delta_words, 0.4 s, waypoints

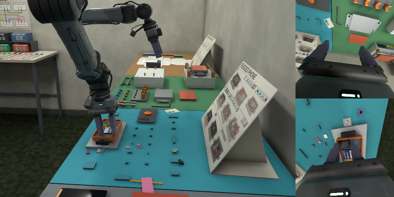R -140 408 876, 14 99 -1, -99 14 8, 36. L 56 201 1327, 34 94 -2, 7 0 100, 94. Base. Camera 458, 0 31 95, 100 -1 0

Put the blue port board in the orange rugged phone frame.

R right 3 up 11 near 1 tipaway 1 cw 4 L right 0 tipaway 0 B500500500
